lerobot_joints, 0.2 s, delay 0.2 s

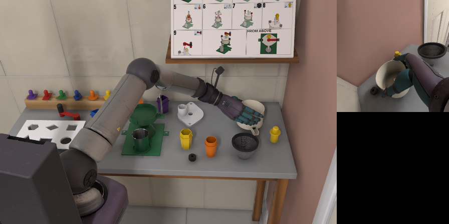R joints 15 71 -7 55 108 -57 5, 689 -396 79, 57 -60 -56, -72 -70 1, 96, tips 16 -10 123, 22 108 123, 3 105 125, -13 102 122, -27 96 106. Torso joints 639. Base. Camera -479 -457 952, 75 26 -61, 29 -96 -5
{"j1.pos": 14.7, "j2.pos": 70.8, "j3.pos": -6.6, "j4.pos": 55.5, "j5.pos": 108.2, "j6.pos": -57.0, "j7.pos": 4.9, "grip.pos": 100, "thumb_x.pos": 16.1, "thumb_y.pos": -10.4, "thumb_z.pos": 123.4, "index_x.pos": 21.8, "index_y.pos": 107.8, "index_z.pos": 123.3, "middle_x.pos": 3.5, "middle_y.pos": 104.9, "middle_z.pos": 125.2, "ring_x.pos": -13.2, "ring_y.pos": 102.3, "ring_z.pos": 121.7, "little_x.pos": -26.8, "little_y.pos": 96.4, "little_z.pos": 106.2, "t1.pos": 639.0, "forward.pos": 0.0, "left.pos": 0.0, "turn_left.pos": 0.0}

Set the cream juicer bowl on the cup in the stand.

{"j1.pos": 7.0, "j2.pos": 57.7, "j3.pos": -18.2, "j4.pos": 85.3, "j5.pos": 81.6, "j6.pos": -35.6, "j7.pos": 32.2, "grip.pos": 90, "thumb_x.pos": 15.1, "thumb_y.pos": 19.6, "thumb_z.pos": 127.4, "index_x.pos": 19.8, "index_y.pos": 87.8, "index_z.pos": 128.4, "middle_x.pos": 4.4, "middle_y.pos": 92.2, "middle_z.pos": 126.1, "ring_x.pos": -12.6, "ring_y.pos": 96.4, "ring_z.pos": 122.6, "little_x.pos": -27.5, "little_y.pos": 99.7, "little_z.pos": 104.2, "t1.pos": 638.4, "forward.pos": 0.0, "left.pos": 0.0, "turn_left.pos": 0.0}
